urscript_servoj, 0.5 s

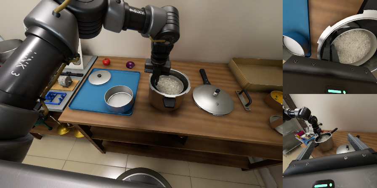R joints -14 53 61 134 -59 25 -89, 396 -394 276, 71 70 -7, 70 -71 -8, 110. L joints 115 -8 -119 74 -67 32 -12, 560 -3 111, 0 3 -100, -7 -100 -3, 4. Torso joints 606. Base. Head 8 49. Camera 128 9 519, 64 9 -76, 13 -99 0
servoj([-0.2395, 0.9338, 1.0647, 2.3411, -1.0306, 0.4312, -1.5483]) # right
rq_move(0) # right
servoj([2.0006, -0.1352, -2.0814, 1.2932, -1.1616, 0.5577, -0.2153]) # left
rq_move(246) # left
set_torso([0.606])
set_base([0.000, 0.000, 0.0000])
set_head([0.1323, 0.8619])

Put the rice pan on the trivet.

servoj([-0.2405, 0.9321, 1.0669, 2.3422, -1.0310, 0.4325, -1.5486]) # right
servoj([1.9116, -0.1357, -2.1007, 1.2954, -1.1220, 0.4735, -0.2000]) # left
rq_move(255) # left
set_base([0.000, 0.000, 0.0003])
